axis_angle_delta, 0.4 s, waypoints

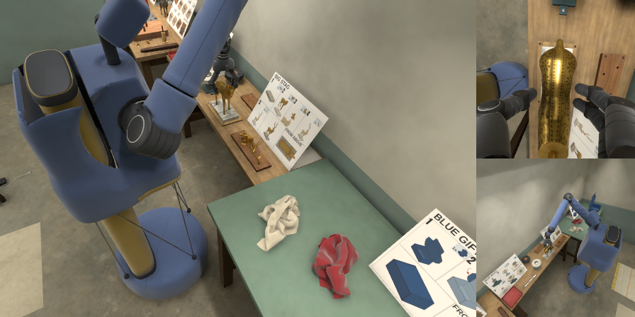R 578 231 941, 1 0 -100, 100 -7 1, 68, tips 0 -46 176, 15 44 178, -15 45 178. Base. Camera -54 -917 1773, 37 58 -72, 85 -52 2

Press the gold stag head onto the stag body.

position: 0.0 0.0 3.2; gripper: 6.8; thumb: 0.0 0.0 0.1; index: 0.0 0.0 0.1; middle: 0.0 0.0 0.0
base: 0.0 0.0 0.0
